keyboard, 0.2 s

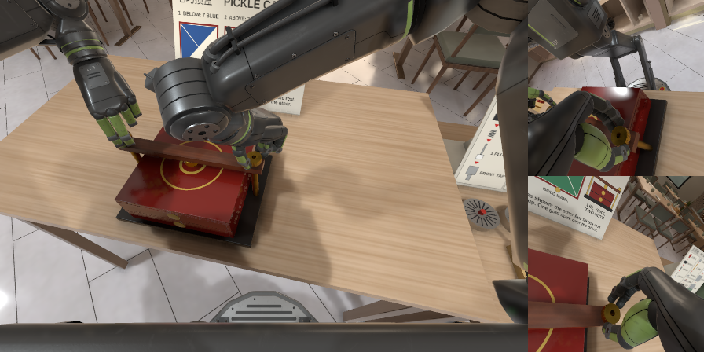R -17 345 288, 1 100 0, 62 -1 78, 28, tips 13 23 125, 24 67 126, 6 66 124, -10 43 56, -22 42 51. L -292 346 344, -1 100 -1, -53 1 85, 26, tips 15 -26 125, 24 -68 126, 6 -65 125, -10 -43 56, -22 -42 51. Base. Head 0 55. Camera 504, 0 82 57, 100 0 0

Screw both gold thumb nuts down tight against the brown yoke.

R> q12 z7 thumb 1 -3 -1 index 0 3 0 middle 0 2 0 ring 0 -1 2 little 0 -1 3 L> w1 q12 z11 thumb 0 4 0 index 0 -2 0 middle 0 -6 0 ring 0 1 4 little 0 1 3
